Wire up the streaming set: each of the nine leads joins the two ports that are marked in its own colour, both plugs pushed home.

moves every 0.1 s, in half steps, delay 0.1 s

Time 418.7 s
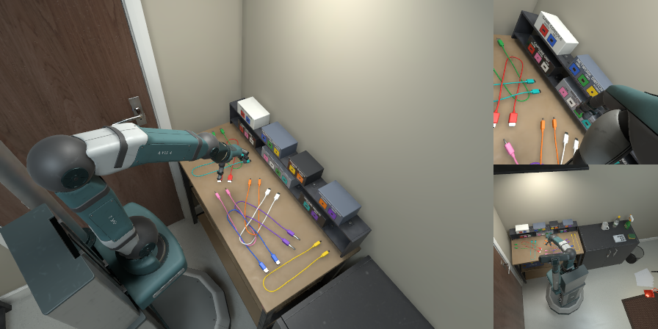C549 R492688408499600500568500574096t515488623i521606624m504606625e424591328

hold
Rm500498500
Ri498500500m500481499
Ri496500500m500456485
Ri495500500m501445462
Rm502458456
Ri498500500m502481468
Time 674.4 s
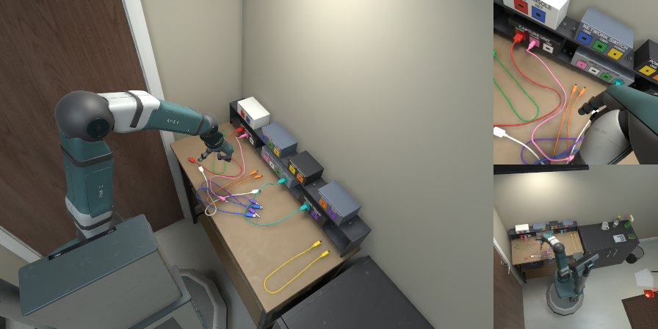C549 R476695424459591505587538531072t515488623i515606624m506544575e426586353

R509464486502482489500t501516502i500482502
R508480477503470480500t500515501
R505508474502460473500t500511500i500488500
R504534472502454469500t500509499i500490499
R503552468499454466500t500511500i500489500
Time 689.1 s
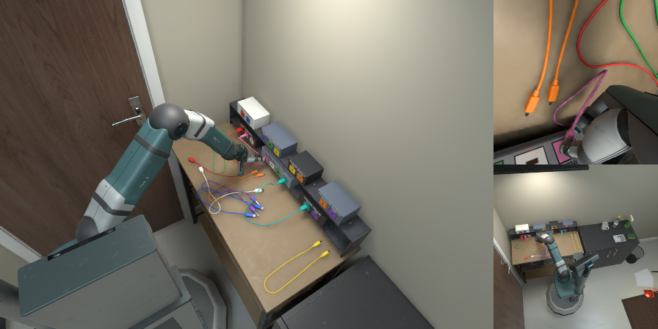C549 R522729455590538523457567560000t516536624i517556626m506545562e454618387

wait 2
R508498504t502526489i504474488
R501498502t502519493i503481492
Rt501507498i501493498
R503500500t500499500i499501500
Rt500497500i498503500
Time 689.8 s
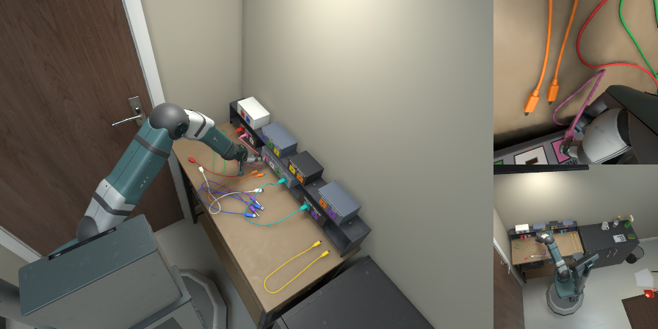C549 R522729455590537523457567561002t516535625i517558626m506545562e453617387

R503500500t500495500i499504500
R495500496t500493500i498507499m500499505
R488500494t500495500m500499504
R486498491t500498500i499503499m500499508
R486498491m500500505
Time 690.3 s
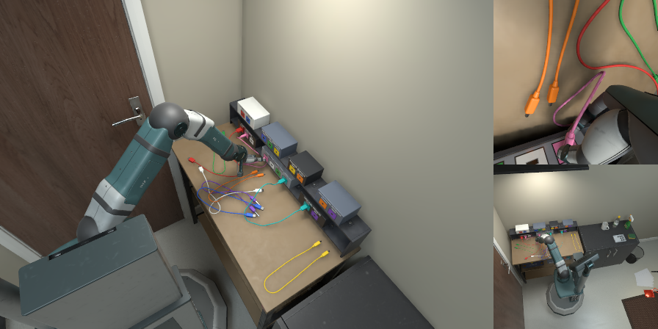C549 R521729454590537523457567561011t515528625i515565625m506544566e453616387

R484500492500498500500
R487500492m500500502
R492500496m500500502
Rm500500502
Rm500500502
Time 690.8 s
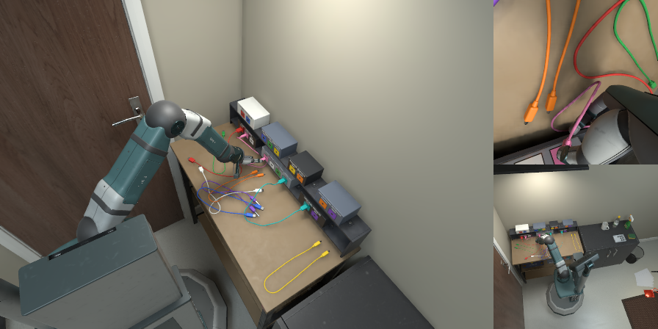C549 R518728453590537524456567560011t516529625i515565625m506544572e452615386

Rt500506500i500496500m500500502
hold
Rt499506500i500496500
Rt499505499i500496500
Rt500505499i501496500
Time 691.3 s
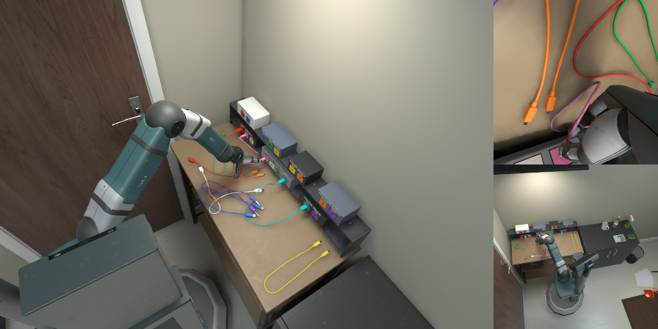C549 R518728453590537524456567560002t515535625i516560625m506544574e452615386

Rt500505500i500496500
Ri500496500
Rt500498500i500496500
Rt500503499i500497499
Rt501510497i502491497m500500498
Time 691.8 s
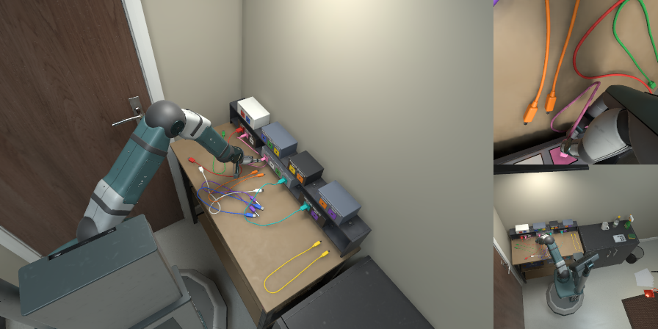C549 R518728453590537524456567560000t515538624i516556625m506544574e452615386

Rt502516495i503486495m500500497
Rt502517494i503485494m500500497
Rm500500497
Rt501514495i501487495m500500497
Rt500509497i500492497m500500497
Rt500507498i500493498m500500497
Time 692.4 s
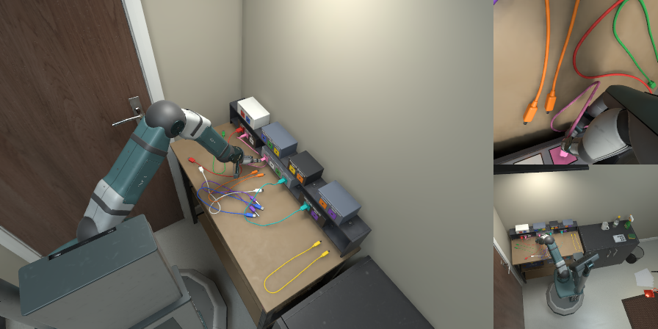C549 R518728453590537524456567560000t515540624i517555625m507544569e452615386

Rm500500497
Rt501509497i501491497m500500497
R503498500t502510497i502490497m500500497
R506498501
Rt502512496i502489496m500501498
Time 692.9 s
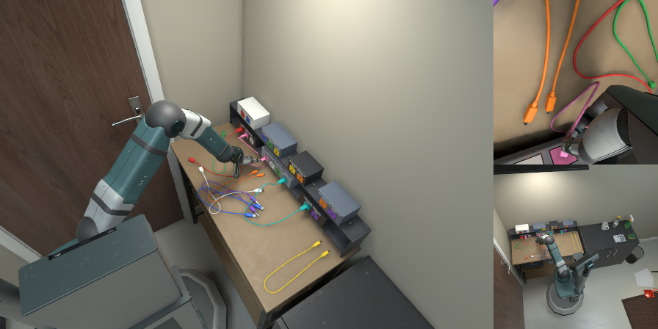C549 R518728452590537524456567560000t515540624i516555626m507544565e452615386

R507498502t501514496i502487495
Rt501516495i502485494
R507498502t502518493i503483493
R510500503t502520492i503480491
R511500504500502500500t502522491i503478490
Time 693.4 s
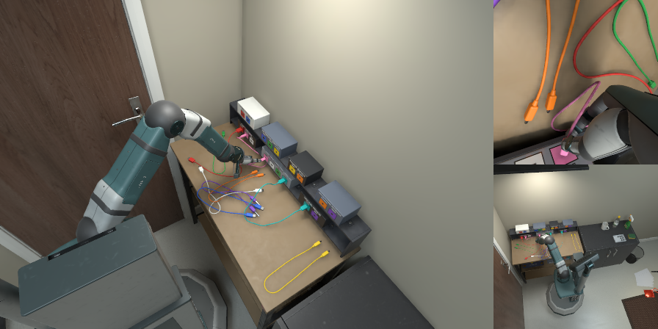C549 R518728452590537524456567560000t516541624i520556626m507545563e452615386

R511500504i501478490
R511500504
R510500507
R513500510
R514500509
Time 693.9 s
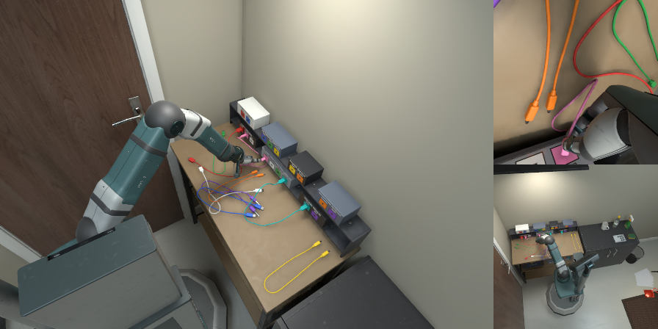C549 R518728452590538523456567560000t513542624i516555626m507545563e452615386

R517498510
hold
R518498511
R520500513
hold
R516500508
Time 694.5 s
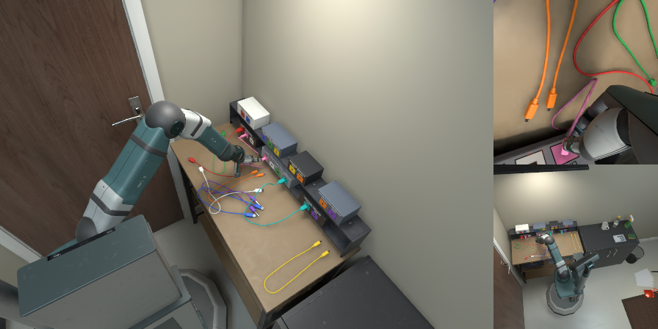C549 R519728453590538523456567560000t513542624i516556626m507545563e452615386

R517500510
R518500511
hold
R521500512
hold
R522500513
R525500514
hold
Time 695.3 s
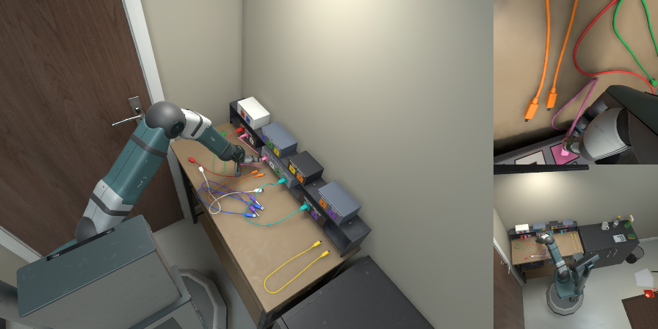C549 R519728453590538523456567560000t513542624i516555626m507545563e452616386

R504502502500500500500
R504502502502500499500
hold
hold
hold
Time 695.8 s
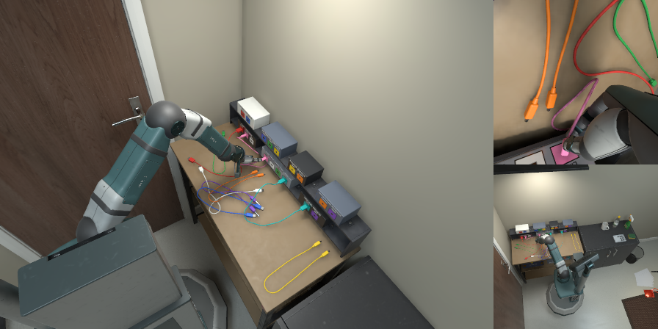C549 R519728453590538523456567560000t513542624i516556626m507545563e452615386

hold
R503500500
R502500499t504520492
R500500497t504512495i503485494m500500502
Rt503497499i501499498m500497505
Rt502487500i499509499m500499509
Rt502486501i499510500
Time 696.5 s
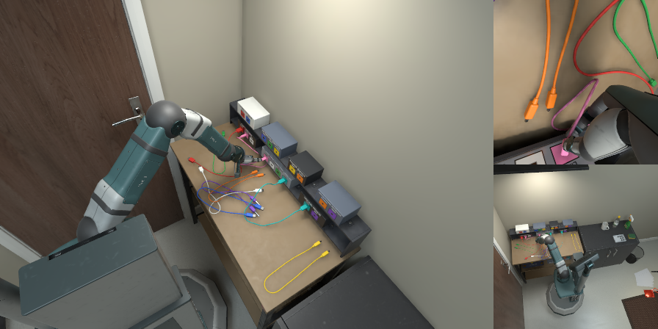C549 R519728453590538523456567560000t514540624i517557625m507543567e452615386

Rt501487501i498510500m500500505
Rt500495500i499504500m500500502
Rt500499500m499500502
hold
R500498500
R497498500
